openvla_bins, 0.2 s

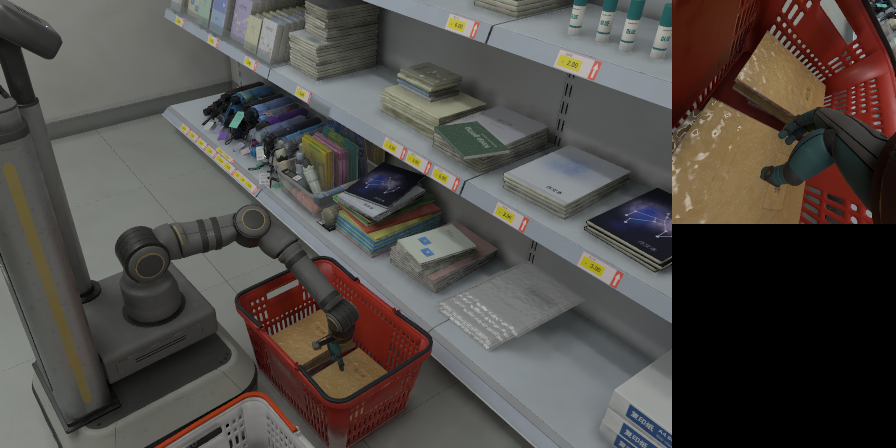R 6 367 1642, 17 92 34, -28 -29 92, 45, tips 13 11 105, 18 68 105, 3 69 105. Base. Camera 1378, 0 -83 -56

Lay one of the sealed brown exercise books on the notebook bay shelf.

118 119 136 119 92 112 146 128 128 128 128 128 128 128 128 128 128 128 128
